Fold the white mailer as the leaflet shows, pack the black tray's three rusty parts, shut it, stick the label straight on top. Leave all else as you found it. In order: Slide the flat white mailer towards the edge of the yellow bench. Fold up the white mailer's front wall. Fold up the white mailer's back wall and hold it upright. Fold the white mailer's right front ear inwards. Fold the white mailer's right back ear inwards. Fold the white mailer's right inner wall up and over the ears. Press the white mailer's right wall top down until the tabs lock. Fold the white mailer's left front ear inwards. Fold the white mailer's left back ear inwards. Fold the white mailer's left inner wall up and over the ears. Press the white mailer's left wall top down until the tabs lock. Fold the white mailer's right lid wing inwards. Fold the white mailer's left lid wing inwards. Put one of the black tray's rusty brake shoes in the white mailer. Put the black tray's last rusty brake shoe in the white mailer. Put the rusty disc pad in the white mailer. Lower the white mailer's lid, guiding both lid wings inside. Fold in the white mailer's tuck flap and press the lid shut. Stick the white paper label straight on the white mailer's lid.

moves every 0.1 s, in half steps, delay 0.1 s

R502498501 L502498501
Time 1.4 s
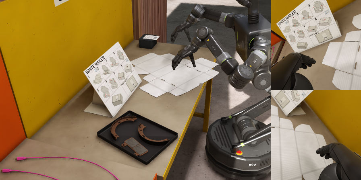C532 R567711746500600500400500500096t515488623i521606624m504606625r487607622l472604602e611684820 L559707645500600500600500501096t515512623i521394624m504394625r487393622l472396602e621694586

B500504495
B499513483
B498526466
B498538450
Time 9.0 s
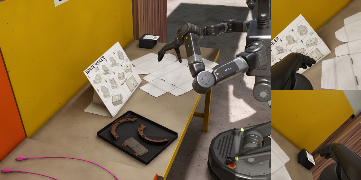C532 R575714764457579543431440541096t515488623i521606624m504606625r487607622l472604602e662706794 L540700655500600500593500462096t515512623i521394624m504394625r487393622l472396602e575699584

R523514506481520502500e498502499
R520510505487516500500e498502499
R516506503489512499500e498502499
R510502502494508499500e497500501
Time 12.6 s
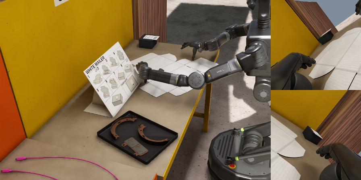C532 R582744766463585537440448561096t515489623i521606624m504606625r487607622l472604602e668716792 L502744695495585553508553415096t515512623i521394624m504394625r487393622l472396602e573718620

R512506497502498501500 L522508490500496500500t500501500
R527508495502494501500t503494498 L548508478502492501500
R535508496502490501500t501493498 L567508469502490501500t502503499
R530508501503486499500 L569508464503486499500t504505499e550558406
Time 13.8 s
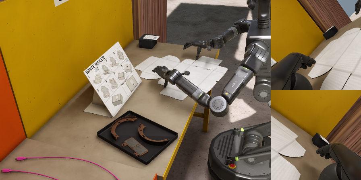C532 R587744766454585524426448543096t518485622i521606624m504606625r487607622l472604602e685708798 L531744676479585549531553421096t515509624i521394624m504394625r487393622l472396602e596734580

R497510501504476502500t491496497 L576510460501478498500t505510497
R497510501504476502500 L578510459503478499500t505509497
R497510501504478502500t493498498e520480505 L571510465503480499500
R497510501t494500499 L545510479501488498500t505509496
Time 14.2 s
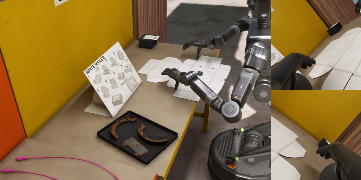C532 R587744765450585517420447530096t513483621i521606624m504606625r487607622l472604602e691704800 L545744668472585545543553427096t518511624i521394624m504394625r487393622l472396602e608734567

Rt496501500
R497510505502498501500t498501500 L504510502
Rt498502501 Lt502507497
Rt498503501
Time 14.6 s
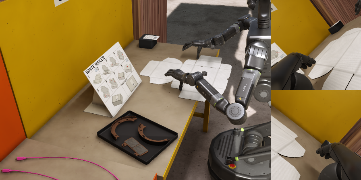C532 R587744765450585515419448527096t512483621i521606624m504606625r487607622l472604602e692702800 L548744666471585544546553428096t520514622i521394624m504394625r487393622l472396602e614735564

Rt498504501 Lt501506498
R492492507t500505501 L497490505t500506498
R484468510t501505502 L490466508t498505498
R464438516t502503502 L468438516t497502499
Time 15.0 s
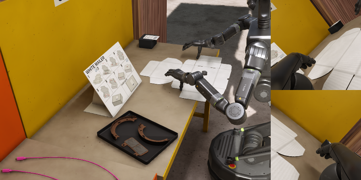C532 R586743766451586515419448527096t511487622i521606624m504606625r487607622l472604602e692702800 L548743666472585544546552428096t519518621i521394624m504394625r487393622l472396602e613735564

R449422520t503501501 L449424520t496495502
R433416526t503500500 L435418527t498494502
R428418528t502499500 L429418529
R449440520 L448442522
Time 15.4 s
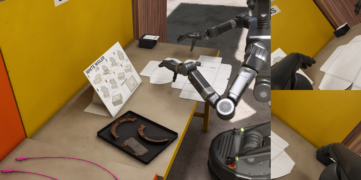C532 R575728770450585516419447526096t515489623i521606624m504606625r487607622l472604602e686699801 L537728671471585544546553429096t516513623i521394624m504394625r487393622l472396602e602732570

R478468510 L476470509
R499492502
L505496498
hold
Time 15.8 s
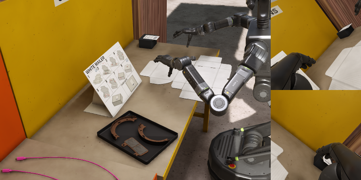C532 R570723772449585516419447526096t515488623i521606624m504606625r487607622l472604602e682697801 L532722673471585544546553429096t516513622i521394624m504394625r487393622l472396602e595730576

Lt499500501
hold
R500500500
R500500500
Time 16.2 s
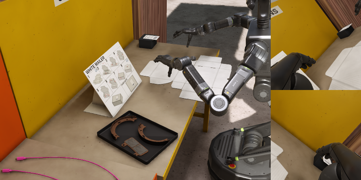C532 R570723773449585516419447526096t515488623i521606624m504606625r487607622l472604602e682697801 L532723673471585544546553429096t515513623i521394624m504394625r487393622l472396602e595730576

hold
hold
B499500500
B491500500
B478500500
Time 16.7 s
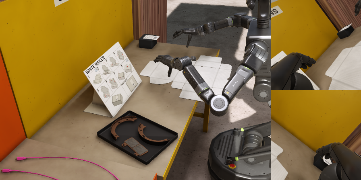C532 R570723773449585516419447526096t515488623i521606624m504606625r487607622l472604602e682697801 L532723673471585544546553429096t515512623i521394624m504394625r487393622l472396602e595730576

B464499500
B453499499
B444499499
B439499499
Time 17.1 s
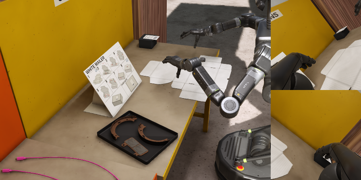C532 R586723767449585516420447526096t515488623i521606624m504606625r487607622l472604602e695697796 L548722667471585545546553429096t515512623i521394624m504394625r487393622l472396602e607730570

R498502499 B436499500
B437499499
B441500499
B448500499
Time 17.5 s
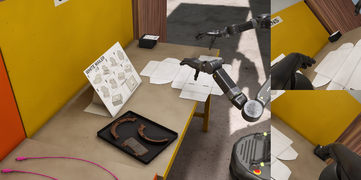C532 R611723757449585516420447527096t515488623i521606624m504606625r487607622l472604602e719697786 L573722657471585545545553429096t515512623i521394624m504394625r487393622l472396602e632730561

B458499500
B469499500
B483500500
hold
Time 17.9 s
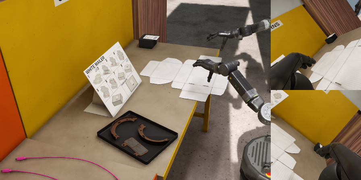C532 R627723751449584516420446527096t515488623i521606624m504606625r487607622l472604602e737697779 L589722651471585545545553429096t515512623i521394624m504394625r487393622l472396602e649730554

hold
hold
hold
hold
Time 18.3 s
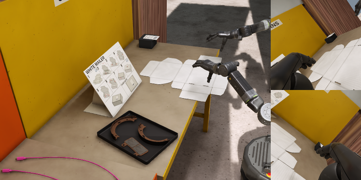C532 R626724751450585516419447527096t515488623i521606624m504606625r487607622l472604602e738697779 L588723651471585545546553428096t515512623i521394624m504394625r487393622l472396602e650730554

hold
hold
hold
hold
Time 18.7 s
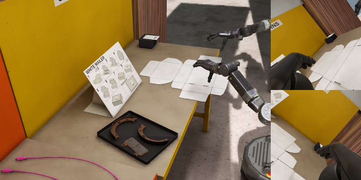C532 R626723751449585516420447527096t515488623i521606624m504606625r487607622l472604602e738697779 L588723651471585545546553428096t515512623i521394624m504394625r487393622l472396602e650730554

hold
hold
Le502510510
Le509532528
Le513550548
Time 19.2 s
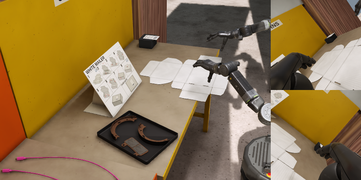C532 R626723751449585516420447527096t515488623i521606624m504606625r487607622l472604602e738697779 L588722651471585545545553429096t515512623i521394624m504394625r487393622l472396602e650730554

Le516556560
Le516554567
Le518550572
Le516544576
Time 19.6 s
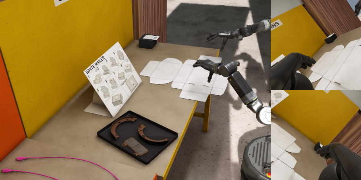C532 R626723751449585516420447527096t515488623i521606624m504606625r487607622l472604602e738697779 L588723651471585545545553429096t515512623i521394624m504394625r487393622l472396602e653741565

Le515538573
hold
hold
Le502500505
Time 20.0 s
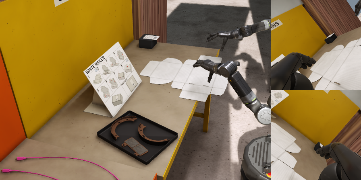C532 R626723751449585516420447527096t515488623i521606624m504606625r487607622l472604602e738697779 L588723651471585545545553429096t515512623i521394624m504394625r487393622l472396602e656748578

hold
hold
hold
Re501514498
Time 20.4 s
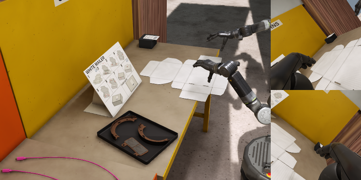C532 R626723751449585516420447527096t515488623i521606624m504606625r487607622l472604602e738697779 L588723651471585545545553428096t515512623i521394624m504394625r487393622l472396602e656748579

Re501532494
Re502548490
Re500554485
Re499560482
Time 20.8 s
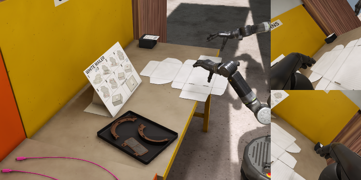C532 R626723751449585516419447527096t515488623i521606624m504606625r487607622l472604602e738702778 L588723651471585545545553428096t515512623i521394624m504394625r487393622l472396602e656748579

Re498562479
Re496564476
R501496498e494566471
Re492570465
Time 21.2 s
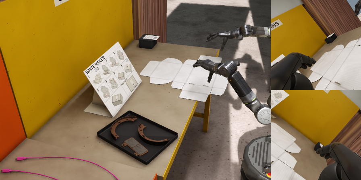C532 R626723751449585516419447527096t515488623i521606624m504606625r487607622l472604602e738714774 L588723651471585545545553428096t515512623i521394624m504394625r487393622l472396602e656748579

Re489572457
Re485574451
Re481574445
Re477574439
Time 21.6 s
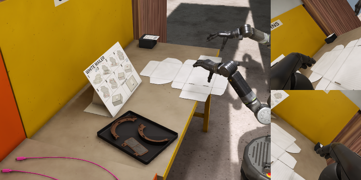C532 R626723751449585516419447527096t515488623i521606624m504606625r487607622l472604602e736728766 L588722651471585545545553428096t515512623i521394624m504394625r487393622l472396602e656748579

Re474570433
Re468566426
Re464562420
Re460556414
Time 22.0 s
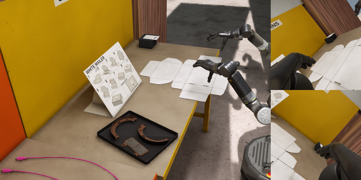C532 R626723751449585515419447527096t515488623i521606624m504606625r487607622l472604602e731743753 L588723651471585545546553428096t515512623i521394624m504394625r487393622l472396602e656748579

Re460546415
R502498501e472528441
hold
hold
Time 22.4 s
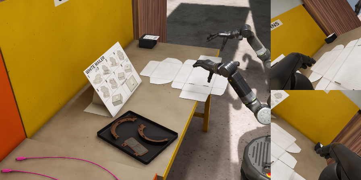C532 R626723751449585516419447527096t515488623i521606624m504606625r487607622l472604602e724752737 L588723651471585545546553428096t515512623i521394624m504394625r487393622l472396602e656748579

hold
hold
R495514454499494497500 L498514539486516496500
R489532409499488493500 L495530577474534495500
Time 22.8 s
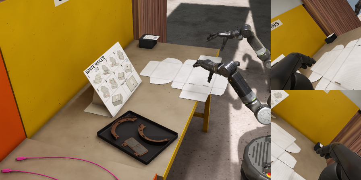C532 R626723751450585516419447527096t515488623i521606624m504606625r487607622l472604602e724752737 L588723652472585544545553428096t515512623i521394624m504394625r487393622l472396602e656748579

R485544383500486491500 L493538600466544493500
R484542387500486491500 L494540603466544493500
R485542383498484490500e489508471 L496538604466544493500
R489540385498484490500e490504482 L497538602466544493500
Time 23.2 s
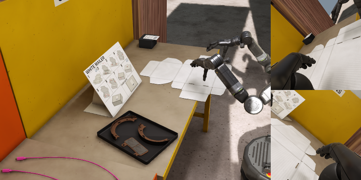C532 R623732728454588511414452519096t515488623i521606624m504606625r487607622l472604602e722755728 L587732671488595529523531408096t515512623i521394624m504394625r487393622l472396602e644739589

R505536388498488495500e502504490 L496538604466544493500
R525532388498490499500e516512483 L497542602468542492500
R554522397500494504500e542522471 L499556579474534495500
R572522405501496512500e567526469 L501572555482524496500
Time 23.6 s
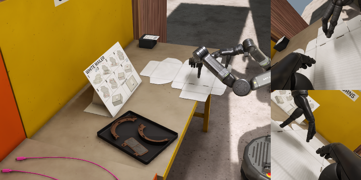C532 R625740705456589506411455512096t515488623i521606624m504606625r487607622l472604602e723757725 L586741690499600508496508400096t515512623i521394624m504394625r487393622l472396602e634724609

R559546430502500525500e608526477 L501570527491512500500
R528572458503500537500e628520480 L503552508
R488558488505498542500e594512482 L502528501
R460522510506498540500e539506487
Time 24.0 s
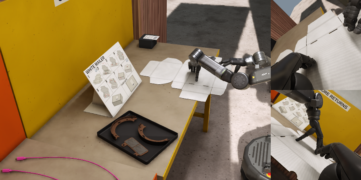C532 R634749693440579508421439511096t515488623i521606624m504606625r487607622l472604602e741762719 L587751695500600504487503401096t515513622i521394624m504395625r487393622l472396602e634720618

R459480518504500524500
R474458512502500510500 Lt501498501
R486440507500504504500t499505502 L500520496t502497501m501499501
R489438506500506504500t499508503 Lm501499501
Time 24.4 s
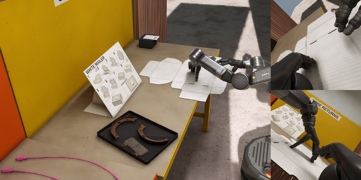C532 R628745695429569510431428509096t516481620i521606624m504606625r487607622l472604602e745762718 L586751696499600504487504401096t514514622i521394624m503394624r487393622l472396602e634721618

R486438507500508504500t499510504e454496503 L503520495497500497500
R480440511500508504500t500511504e448492512 Lt503496501m501499501
R472444513500510504500t500511504e441486519
R467450515500510504500e437484522 Lt503497501m502500502
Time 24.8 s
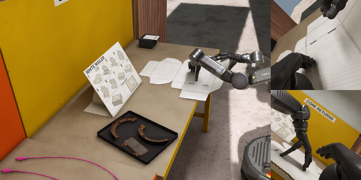C532 R625734697427567513434426512096t514486622i521606624m504606625r487607622l472604602e737762719 L586751696499600503487503401096t514513622i521394624m503393625r487393622l472396602e634720618

R460458519503508503500e438482520 Lt503500500
R455466521503508503500t501507502e442480520 Lt503503499m502500501
R451476521500508504500t502506502e446478521 Lt502503499
R448486522500510504500e453480516
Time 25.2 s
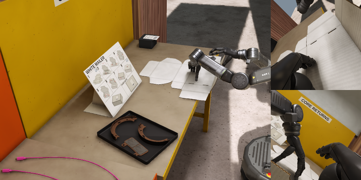C532 R617727701426565518437424515096t515486622i521606624m504606625r487607622l472604602e726758723 L586751696499600504487504401096t514514621i521394624m504394626r487393622l472396602e634720618

R447498524500510504500e459482517 Lt503502499
R450506523502508505500t501511504e466480517
R452516522502508505500t501512504e476488509
R458522520502508505500t501513504e485494495
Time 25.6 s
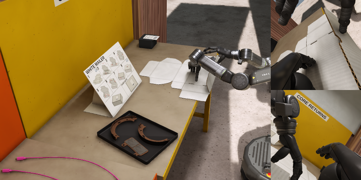C532 R607728705426563523440422518096t515484621i521606624m504606625r487607622l472604602e718755726 L586751696499600505488505401096t515514621i521394624m504394625r487393622l472396602e634721618

R472516513t500514504
R488504508500502500500t500515504
R499486502495498487500
R507470499492496474500t501515504
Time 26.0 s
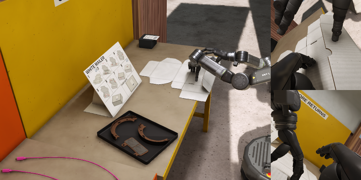C532 R603731707427563525440422520096t515487623i521606624m504606625r487607622l472604602e716754726 L586751696499600505488505401096t515513621i521394624m504393625r487393622l472396602e634721618

R520454489491494472500t500511503e453468520
R530448487492498474500t500507502e451460530 L504520495
R519454491493502472500t500504501e440450530
R504464500490504469500t500501500e432440528
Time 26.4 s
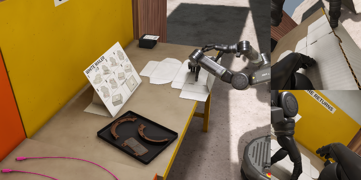C532 R608723705439577519427436523094t516497626i521606624m504606625r487607622l472604602e708748729 L586751696499600505488505401096t515513621i521394624m504394625r487393622l472396602e634721618

R498482499493502477500t500494499e452456518
R500492500t499491498
Rt500492498
hold
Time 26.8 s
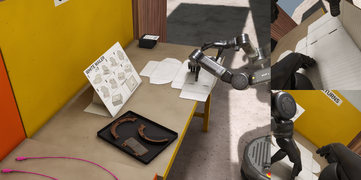C532 R608720705449584517420446527096t515491624i521606624m504606625r487607622l472604602e698740733 L586751696499600505487505401096t516514621i521394624m505394625r487393622l472396602e634721618

hold
Rt500499500
hold
R503496499 Lt501502500
Lm500499501
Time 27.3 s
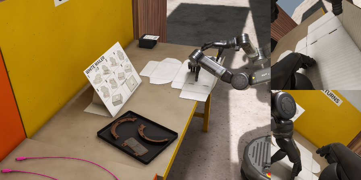C532 R608720705449584517420446527096t515488623i521606624m504606625r487607622l472604602e698740733 L586751696499600505487505401096t515514621i521394624m504394625r487393622l472396602e634721618

hold
hold
L489464486498492490500
R500502500498498495500 L473414477504482482500
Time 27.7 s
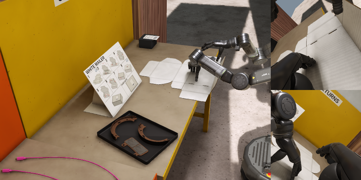C532 R608720705449584517420446527096t515488623i521606624m504606625r487607622l472604602e698740733 L586751695500600504488504401096t515514621i521394624m504393626r487393622l472396602e634721618

R489524499495490478500 L456406467513464471500t501501500
R480548495492480459500e479468517 L453446459520452461500t499498502m500501499
R473568496489476447500e471454524 L447480452524444454500
R474574499488476448500e471460515 L447490453524444454500t499498501
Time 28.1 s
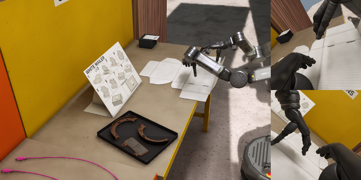C532 R606727704465593510409463521096t515488623i521606624m504606625r487607622l472604602e696737734 L578737689519597517515514402096t516514622i521394624m504394626r487393622l472396602e630715616

R480592500490482460500 L447492453524442454500
R488604497494488475500 L450492455523444455500
R496590498 L453490454524444454500
R503562499 L453490454524444454500
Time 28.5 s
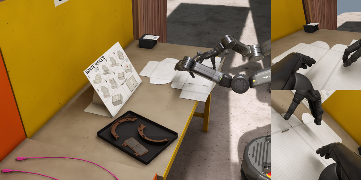C532 R602746704489599502401489511096t515488623i521606624m504606625r487607622l472604602e694734735 L568735681537582543556517419096t515512623i521394624m504394625r487393622l472396602e630718609

R504530500503500508500 L453494454524444454500
R507510499508500517500e527526495 L455494455523444455500
R507504499510500522500 L456496458524444454500
R507504499511500525500 L456494458524442454500
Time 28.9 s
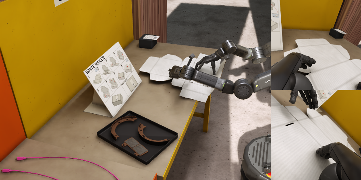C532 R603750703482598505402482510096t515487623i521606624m504607625r487607622l472604602e698738734 L558733673538560570586504450096t515512623i521394624m504394625r487393622l472396602e632723603

R509504500511500525500 L457492460524444454500
R509504500511500525500 L457492458523444455500
R509506500509500524500t500502501 L457492458524444454500
R509506500509500524500 L460494462522446457500
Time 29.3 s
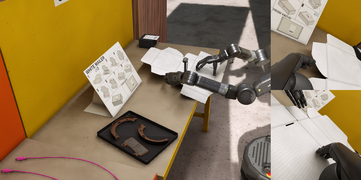C532 R603749703467594511406466509096t515487623i521606624m504606625r487607622l472604602e703743735 L548731665521537590597480485096t515512623i521394624m504394625r487393622l472396602e635729600

R506506501509500524500 L475494478515464472500
R505506503508500521500t501502501 L495498497506486487500
R504508502505500513500 L512504526502508496500
R501508503 L525512551502520496500
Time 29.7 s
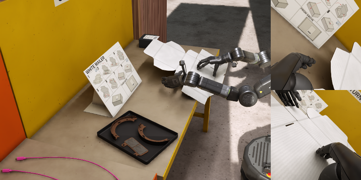C532 R604749703454588516412453506096t515487623i521606624m504607625r487607622l472604602e709746734 L544730661508526596593464502096t515512623i521394624m504394625r487393622l472396602e637732599

L530512564500524496500
Rt501503501 L533510568500522496500
L531504567502518496500
R500508504m501499501 L533504563501514498500
